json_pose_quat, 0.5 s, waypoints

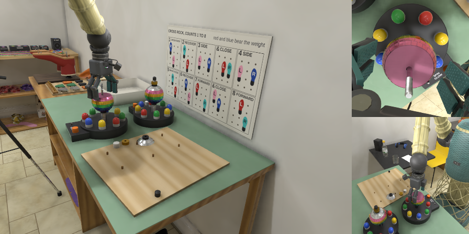R 678 16 983, 0 1 -100, -94 -33 -1, 102. Camera 214 -872 1305, 66 64 -39, 71 -70 5
{"arm": {"position": [0.678, 0.016, 0.983], "rotation": [0.003, -0.817, 0.577, 0.000], "gripper": 0.102}}

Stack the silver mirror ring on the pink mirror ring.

{"arm": {"position": [0.701, -0.067, 0.983], "rotation": [0.005, -0.875, 0.484, 0.000], "gripper": 0.059}}
